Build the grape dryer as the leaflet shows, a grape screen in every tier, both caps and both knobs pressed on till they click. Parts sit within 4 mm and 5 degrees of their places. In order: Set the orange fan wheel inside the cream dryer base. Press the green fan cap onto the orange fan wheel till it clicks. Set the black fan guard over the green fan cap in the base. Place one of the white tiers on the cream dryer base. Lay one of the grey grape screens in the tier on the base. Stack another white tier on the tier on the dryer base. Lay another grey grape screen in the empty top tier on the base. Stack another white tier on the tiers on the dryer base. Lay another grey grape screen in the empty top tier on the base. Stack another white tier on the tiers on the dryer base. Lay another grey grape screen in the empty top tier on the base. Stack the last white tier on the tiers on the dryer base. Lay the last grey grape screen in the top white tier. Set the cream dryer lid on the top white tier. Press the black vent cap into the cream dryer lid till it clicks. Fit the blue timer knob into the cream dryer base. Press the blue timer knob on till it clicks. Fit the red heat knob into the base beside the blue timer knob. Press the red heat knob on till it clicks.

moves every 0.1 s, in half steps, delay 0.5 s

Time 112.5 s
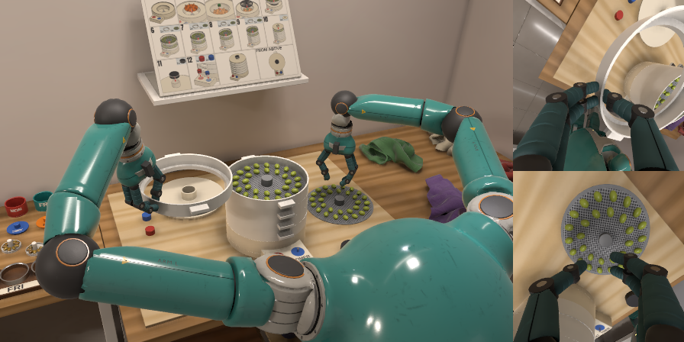C531 R563691555500600500591500459033t500475646i512524647m488525646e629629520 L449647471515596522553473580000t500509645i512494646m488495645e432618389

L593506555
L593510555
L585516551502498498500e529496576
L558528535e519500548
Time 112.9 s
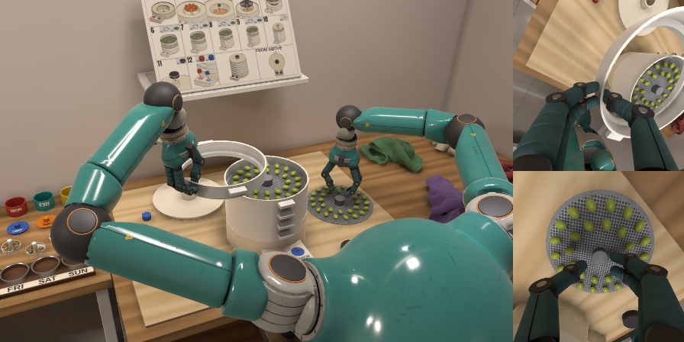C531 R565699557500600500592500461033t500475646i512524647m488525646e630632521 L467646482515596522553473580000t500509645i512494646m488495645e433616402

L528536518
R500500498 L508528506
hold
hold
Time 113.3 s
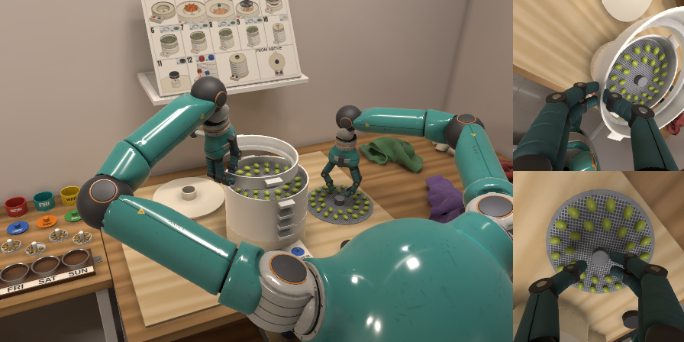C531 R565699557500600500592500461033t500475646i512524647m488525646e630632521 L489648496514596523552473581000t500509645i512494646m488495645e438615426

hold
Lm500524487
hold
hold
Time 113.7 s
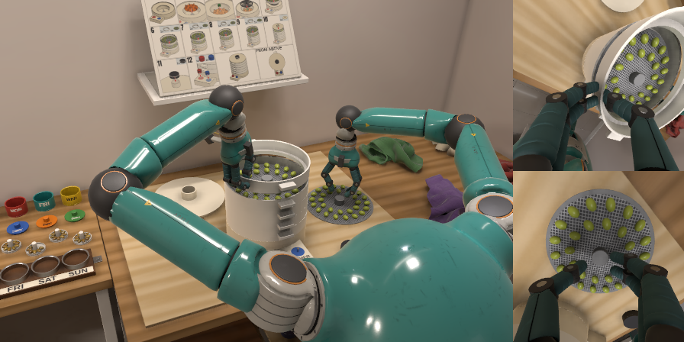C531 R565699557500600500592500461033t500475646i512524647m488525646e630632521 L493654498514596523552473581000t500509645i512494646m488495645e439616429

R500518500 L502510498502500498500
R500534500 L502520496504500496500
R500538498 L500522498
R500528498t500505500i500495500m500496500 L500518500500500500500t500474484i500520490m500518491
R500518500i500494500m500495500 L500512500t500491495i500507497m500507497
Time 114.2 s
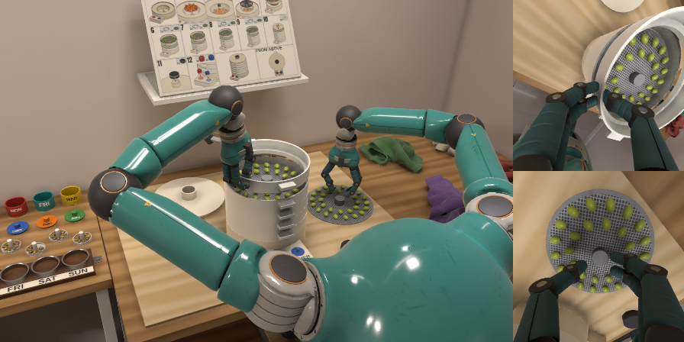C531 R565699557500600500592500461033t500475646i512524647m488525646e630632520 L493654498515596523552473581000t500509645i512494646m488495646e439616429

Rt500505500 L500506500t500501500i500499500m500499500
R500502500t500505500i500494500m500495500 Lt500502500i500498500m500498500
Rt500502500i500498500m500499500 Lt500502500i500497500m500497500
Rt500505498i500496498m500497499 Lt500503500i500496500m500496500
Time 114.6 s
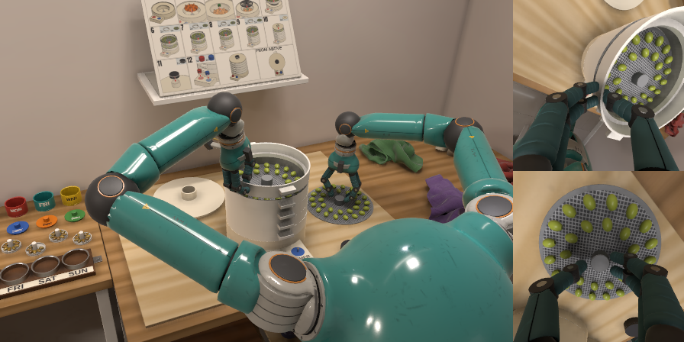C531 R565705556500600500592500461033t500475646i512524647m488525646e630635521 L493658498516596525551471581000t500509645i512494646m488495646e438618428

Rt500508497i500494498m500495498 L500496500t500505500i500493500m500493500
Rt500509496i500493497m500494498 L500474500
R500496500 L494452504i500495500m500494500
R500474500t500509497i500493498m500493498 L470452526500510506500t500510500i500489500m500488500
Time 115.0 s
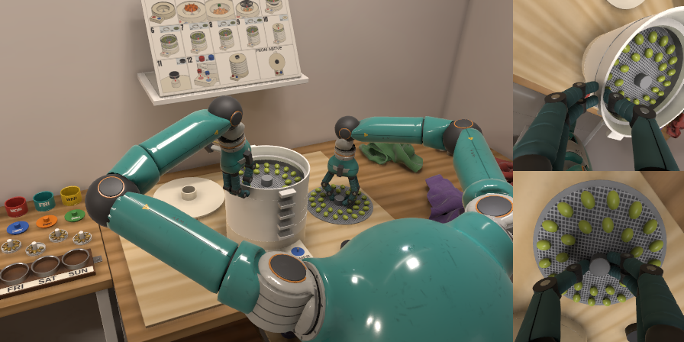C531 R565707556500600500592500461023t500479646i512519647m488520647e630636521 L493659498516596524551471581002t500512645i512492646m488493646e438619428

R498446500 L443466553500522514500t500518500i500482500m500481501
R498422500 L429486565502526516500t500517500i500483500m500482501
R498404498 L425504571502524516500
R498396496e496448492 L429520571502524516500i500495500m500495500e516506534
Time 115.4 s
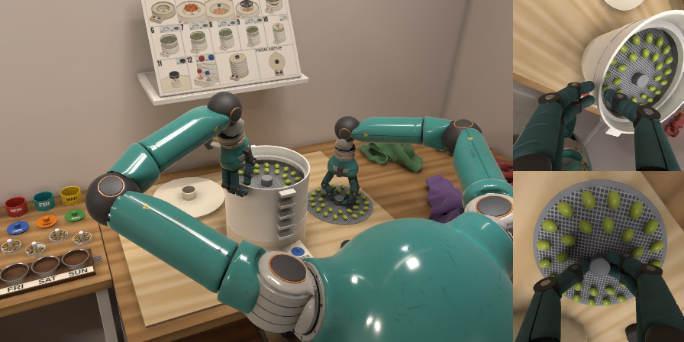C531 R565707556500600500592500461022t500481645i512519647m488520646e630636521 L493655498516596524551471581013t500516645i512486646m488487646e438618428

R498396496 L435532571504526516500
R496398496 L445546571506526518500
R494398496 L453558571508526518500
R490400492 L461566570508526516500
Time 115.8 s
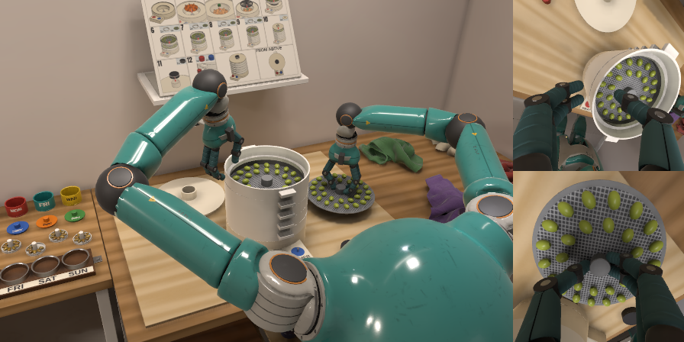C531 R565691556500600500592500461022t500481645i512519647m488520646e631629520 L478650511510597522567477570049t500534645i512468646m488467647e442617435

R484400486 L467572570508524514500
R472406480 L473570572508524514500
R460414472 L473570574510526516500
R444430465 L473568574510526516500
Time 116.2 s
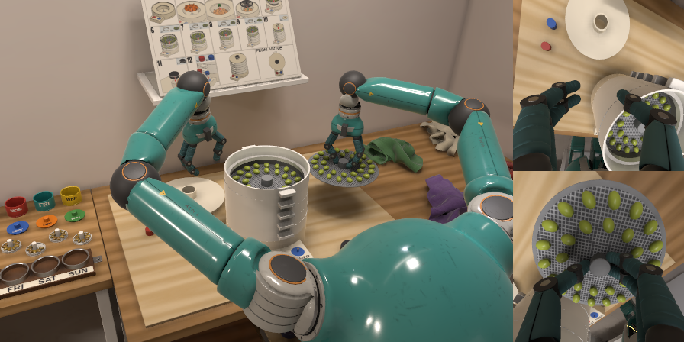C531 R564671556500600500592500461022t500481645i512519647m488520646e629621518 L467657525504597524581483557052t500536645i512466646m488466647e445620441

R429448455e438462483 L471568576512526514500
R419466449e436460477 L471570574512526512500
R415482449e436474479 L473568566512524512500
R413496447e432490483 L483564544510518508500
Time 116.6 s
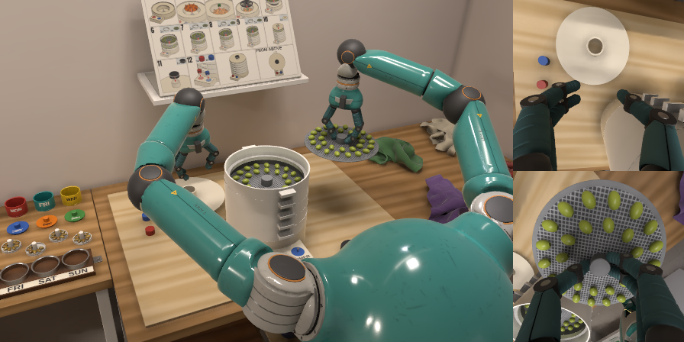C531 R560650552500600500592500461022t500481645i512519647m488520646e623612516 L459672541499596528591490539052t500536645i512466646m488466647e450628450

R413502447e432494481 L490550524508510506500
R413508447e430498479 L496530510
R415510447e428502477
R415516449e430504471
